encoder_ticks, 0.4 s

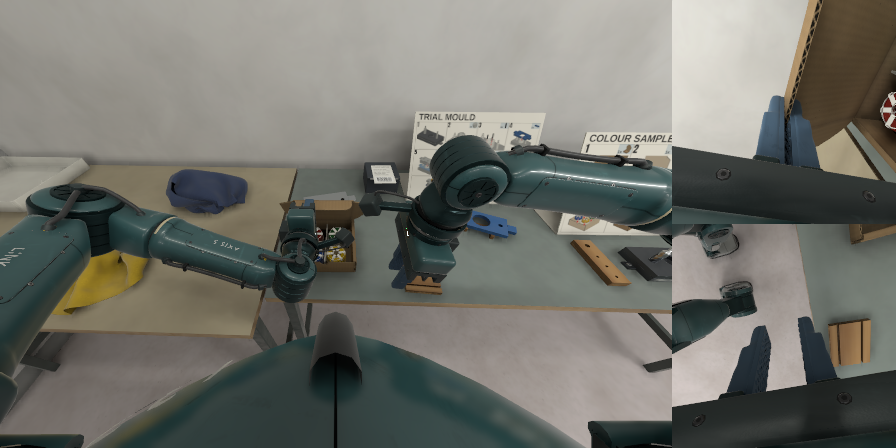R joints 85 45 -80 133 91 -89 -1, 319 -108 197, 2 15 -99, 100 -3 2, 26. L joints 78 26 -112 121 -13 -96 18, 503 61 192, 99 -2 -14, -14 0 -99, 2. Torso joints 407. Base. Head 0 46. Camera 110 0 536, 70 0 -72, 0 -100 0
3012,2561,1139,3561,3078,1039,2040,26,2940,2346,774,3421,1897,957,2257,2,407,0,0,2048,2047,2570

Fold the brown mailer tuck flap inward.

3012,2561,1139,3561,3078,1039,2040,26,2854,2310,701,3327,1622,880,2302,3,407,0,0,2048,2048,2570
